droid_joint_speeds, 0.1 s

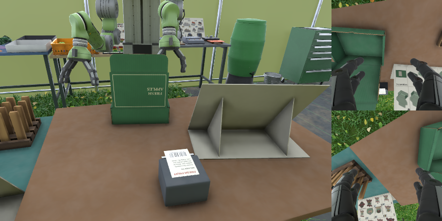R joints 6 -11 83 50 44 -129 -39, 579 -263 161, 33 -7 -94, 21 98 0, 126, tips 18 -74 146, 18 74 146, -18 74 147, -18 -74 147. L joints -9 -14 97 44 49 -140 -26, 552 141 211, 31 3 -95, -7 100 1, 105, tips 19 61 147, 18 -60 147, -18 -61 147, -18 61 147. Torso joints 640. Base. Camera 1497 42 486, -89 8 -45, 7 100 3

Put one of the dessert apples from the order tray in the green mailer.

[0.00, 0.00, 0.00, 0.00, 0.00, 0.00, 0.00, 0.00, 0.000, 0.000, 0.000, 0.000, 0.000, 0.000, 0.000, 0.000, 0.000, 0.000, 0.000, 0.000, 0.54, -0.43, -0.04, 0.55, 0.57, -0.37, -0.54, 0.28, 0.000, -0.016, 0.000, 0.000, 0.029, 0.000, 0.000, 0.026, 0.000, 0.000, -0.029, 0.000, 0.000, 0.000, 0.000, 0.00]
